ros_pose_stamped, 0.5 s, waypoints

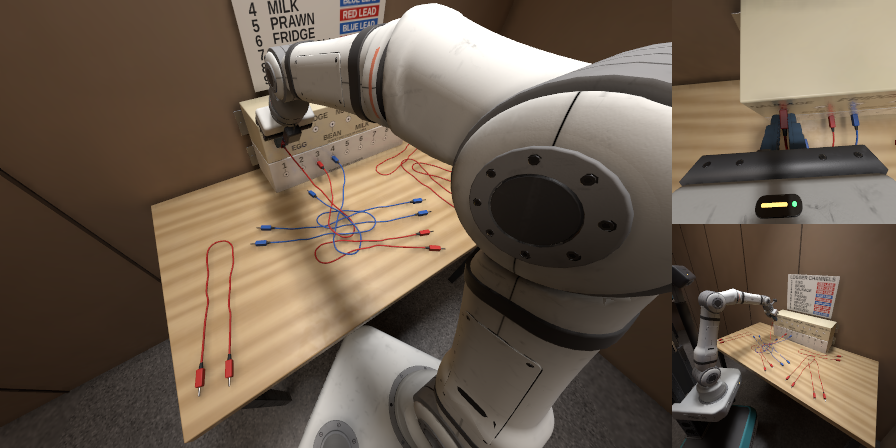R 393 529 179, 30 49 -82, 84 -53 -1, 11. Base. Head 26 52. Camera -8 183 491, 56 27 -78, 43 -90 0
pose: {position: {x: 0.3935, y: 0.5288, z: 0.1786}, orientation: {x: -0.836, y: -0.459, z: -0.263, w: 0.149}}
gripper: {position: 0.0108}
base: {forward: 0.0000, left: 0.0000, turn_left: 0.000}
head: {pan: 0.450, tilt: 0.902}

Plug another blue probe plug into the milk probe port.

pose: {position: {x: 0.3719, y: 0.4741, z: 0.2000}, orientation: {x: -0.840, y: -0.461, z: -0.246, w: 0.146}}
gripper: {position: 0.0303}
base: {forward: 0.0001, left: 0.0000, turn_left: 0.000}
head: {pan: 0.449, tilt: 0.902}
